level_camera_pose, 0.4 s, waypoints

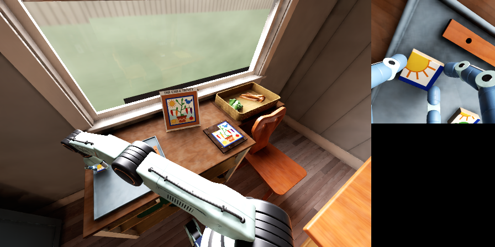R -468 679 322, -3 100 5, 89 1 46, 46, tips 0 -45 147, 20 12 147, -21 13 148. Base. Camera 717, 0 72 69, 100 0 0
R383670331497600505589501546046t500500500i500500500m500500500 B500500500

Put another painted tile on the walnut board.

R383667331497600505589501546043t500504499i502497499m500499500
